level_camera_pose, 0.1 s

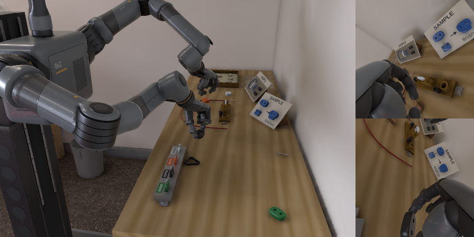R 71 499 1013, 18 97 -18, 65 2 76, 25, tips 15 18 123, 26 73 125, 6 45 64, -14 42 57. L 115 440 1254, -5 97 25, -71 14 -69, 3, tips 17 -32 108, 25 -60 109, 6 -44 74, -13 -40 67. Base. Camera 592, -1 40 91, 100 2 0
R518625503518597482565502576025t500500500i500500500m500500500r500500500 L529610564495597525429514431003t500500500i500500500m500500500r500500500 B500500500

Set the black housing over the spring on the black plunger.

R515624497504599488561507579010t502513498i499488498r500499500 L529610564495597525429515431003t500499500
